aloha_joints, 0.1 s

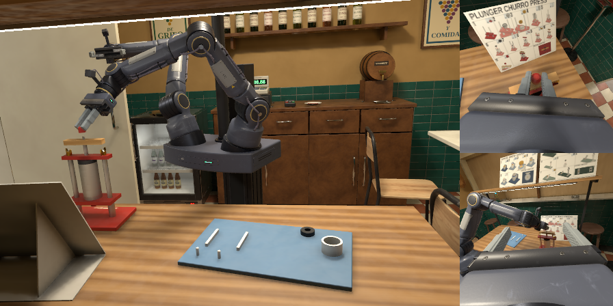R joints -2 -32 -43 103 50 87 89, 272 -355 559, 70 71 -7, 71 -71 -3, 110. L joints -33 50 20 79 97 -58 88, 585 -116 326, 76 1 -66, 2 -100 0, 21. Torso joints 572. Base. Camera 1225 879 491, -80 -55 -25, -55 83 -5
[-0.569, 0.877, 0.348, 1.384, 1.688, -1.011, 1.531, 0.19, -0.031, -0.560, -0.749, 1.805, 0.864, 1.512, 1.554, 1.00, 0.572, 0.000, 0.000, 0.000]

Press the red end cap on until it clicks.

[-0.567, 0.880, 0.345, 1.390, 1.681, -1.005, 1.540, 0.00, -0.031, -0.560, -0.750, 1.804, 0.864, 1.513, 1.554, 1.00, 0.572, 0.000, 0.000, 0.000]
